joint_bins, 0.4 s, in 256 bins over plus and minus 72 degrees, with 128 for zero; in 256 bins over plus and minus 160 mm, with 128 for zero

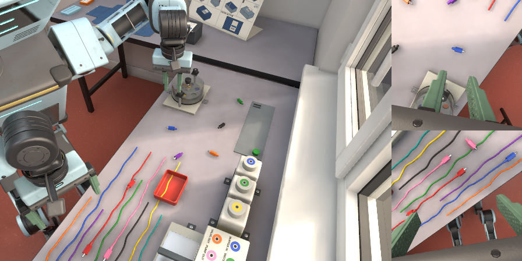R joints 145 10 -88 87 -72 96 -102, 499 9 199, 0 0 -100, 0 -100 0, 110. L joints 75 109 -17 129 116 -98 -15, 322 431 200, 0 0 -100, -74 -68 0, 30. Torso joints 253. Base. Camera 858 3 732, -48 49 -73, 67 74 6

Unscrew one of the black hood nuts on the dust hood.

128 128 128 128 128 128 128 255 146 135 104 130 125 132 80 69 128 128 128 128
